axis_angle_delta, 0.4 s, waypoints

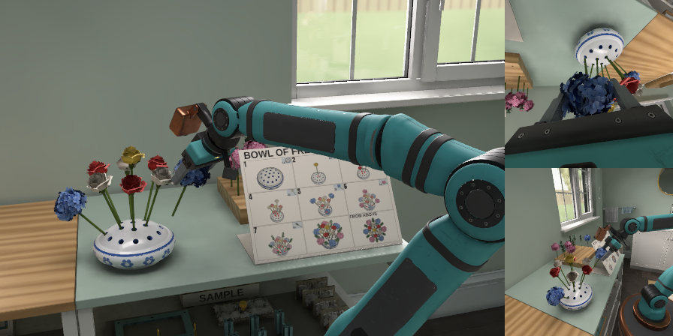R 342 271 1015, 47 52 -72, -74 67 0, 76. Base. Camera -901 122 1423, 95 0 -30, 0 -100 -1

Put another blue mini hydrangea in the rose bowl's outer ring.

position: -4.4 3.5 -2.7; rotation: 0.88 -0.45 -0.15 3.0; gripper: 7.3
base: 0.0 0.0 0.0
